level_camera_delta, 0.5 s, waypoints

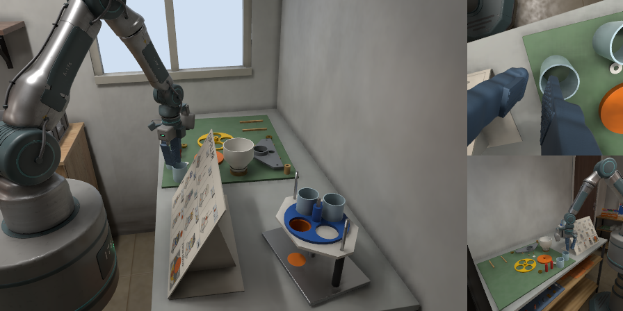R -219 627 1095, 0 100 0, 40 0 92, 21. Base. Camera 733, -1 49 87, 100 1 0

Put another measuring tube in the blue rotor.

R501552499 B500500500
